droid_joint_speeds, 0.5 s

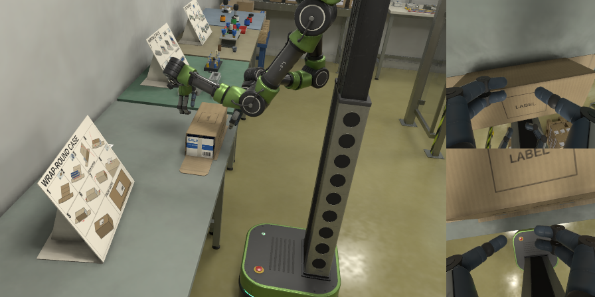R joints -41 -19 122 22 -61 126, 349 30 98, 31 6 -95, -7 -99 -8, 40, tips 0 -29 130, 12 28 131, -12 28 131. L joints -13 21 85 50 -104 107, 537 9 139, -13 -12 -98, -20 -97 14, 40, tips 0 29 129, 12 -28 131, -12 -28 131. Torso joints 736. Base. Camera 163 1673 908, 11 -87 -49, -98 -16 6

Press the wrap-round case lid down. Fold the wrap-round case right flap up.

[0.00, 0.00, -0.01, 0.00, 0.01, 0.00, 0.69, 0.000, 0.000, 0.000, 0.000, 0.000, 0.000, 0.000, 0.000, 0.000, 0.00, 0.00, 0.00, 0.00, 0.00, 0.00, 0.68, 0.000, 0.000, 0.000, 0.000, 0.000, 0.000, 0.000, 0.000, 0.000, 0.091, 0.000, 0.000, 0.000]
